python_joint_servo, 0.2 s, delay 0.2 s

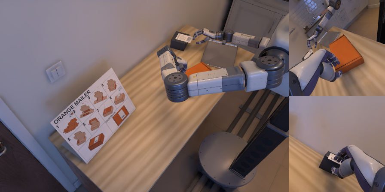R joints 5 31 -9 77 128 -26 -90, 607 -288 84, 59 43 -68, 68 19 71, 25, tips 15 27 124, 21 67 126, 4 67 125, -12 68 122, -28 70 110. L joints 72 42 -94 90 115 -59 -69, 482 118 141, -7 0 -100, 25 97 -2, 22, tips 15 -28 124, 21 -65 126, 4 -66 125, -13 -67 121, -28 -68 109. Torso joints 845. Base. Camera 52 971 1103, 40 -48 -78, -77 -64 0
right.servo_j([0.089, 0.548, -0.163, 1.348, 2.241, -0.453, -1.563])
right.gripper.move(0.025)
right.move_thumb(0.015, 0.027, 0.124)
right.move_index(0.021, 0.067, 0.126)
right.move_middle(0.004, 0.067, 0.125)
right.move_ring(-0.012, 0.068, 0.122)
right.move_little(-0.028, 0.070, 0.110)
left.servo_j([1.258, 0.733, -1.634, 1.563, 2.000, -1.030, -1.200])
left.gripper.move(0.022)
left.move_thumb(0.015, -0.028, 0.124)
left.move_index(0.021, -0.065, 0.126)
left.move_middle(0.004, -0.066, 0.125)
left.move_ring(-0.013, -0.067, 0.121)
left.move_little(-0.028, -0.068, 0.109)
torso.move(0.845)
base.move(0.000, 0.000, 0.000)

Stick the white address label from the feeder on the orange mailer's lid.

right.servo_j([0.158, 0.511, -0.180, 1.266, 2.223, -0.471, -1.576])
left.servo_j([1.257, 0.732, -1.634, 1.562, 2.000, -1.030, -1.201])
